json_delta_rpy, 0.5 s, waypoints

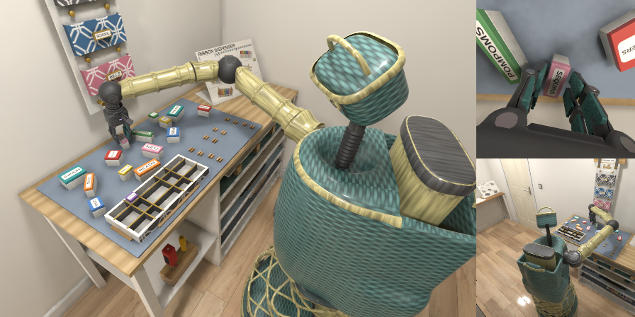R 925 -202 67, 17 -11 -98, 53 85 0, 40. Base. Camera 195 574 768, 18 -73 -66, -96 -27 3

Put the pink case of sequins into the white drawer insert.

{"arm": {"rotation": {"roll": -0.1, "pitch": -0.2, "yaw": -0.1}, "grip": 0.18}}
